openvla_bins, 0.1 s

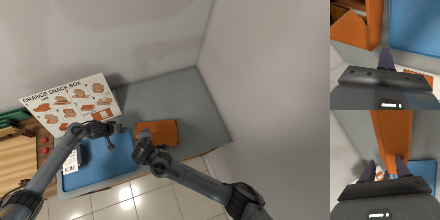R -88 127 788, -5 -14 99, 8 99 14, 55. L -234 113 905, 37 12 92, -92 19 35, 0. Base. Head 12 68. Camera 978, 0 -38 -93

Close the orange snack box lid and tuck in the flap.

128 130 129 128 128 128 150 130 118 139 119 135 127 0 128 128 128 128 128
